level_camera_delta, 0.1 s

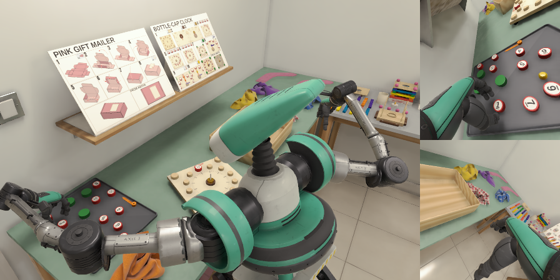R 502 617 1098, -2 100 -1, 11 1 99, 96, tips 15 -12 123, 21 106 124, 4 106 125, -13 107 122, -28 104 102. L -527 776 684, 0 100 0, -31 0 -95, 37, tips 15 -20 124, 24 -73 125, 6 -73 125, -10 -40 66, -22 -39 59. Base. Camera 824, 0 55 84, 100 -1 0

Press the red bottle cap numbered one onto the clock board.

Rt500500500 L502513500501501500501t500500500i500500500m500501500r500500499l500500500 B500500500
